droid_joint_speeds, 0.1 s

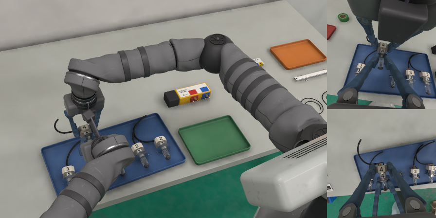R joints 87 36 -94 83 -131 99 53, 632 -229 113, 13 -9 -99, -57 -82 0, 34. L joints 73 4 -91 90 51 -73 85, 589 -200 115, 61 -41 -68, -56 -83 0, 15. Camera 114 359 1056, 29 -61 -74, -86 -50 8

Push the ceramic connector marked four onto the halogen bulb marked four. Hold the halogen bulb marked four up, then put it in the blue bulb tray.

[0.00, 0.04, -0.01, 0.12, -0.06, -0.07, -0.01, 0.80, 0.00, 0.00, 0.00, 0.00, 0.00, 0.00, 0.00, 1.00]
